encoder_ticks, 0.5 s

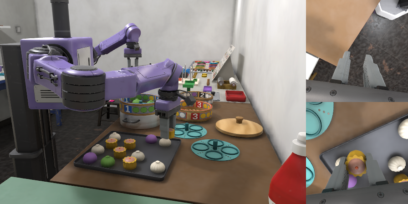R joints 84 58 93 115 -60 -108 -57, 454 -210 967, 0 0 -100, -52 -85 0, 36. L joints 125 110 81 136 34 154 -118, 293 410 1093, 0 1 -100, -99 -15 0, 29. Torso joints 786. Base. Camera 396 -1025 1303, 1 96 -27, 100 -1 0
2999,2707,3104,3360,1368,821,1403,36,3468,3300,2968,3592,2438,3795,708,29,786,0,0,2048

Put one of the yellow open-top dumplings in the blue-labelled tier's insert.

3115,2565,3108,3424,1519,744,1500,35,3467,3299,2972,3591,2438,3799,706,29,785,0,0,2048
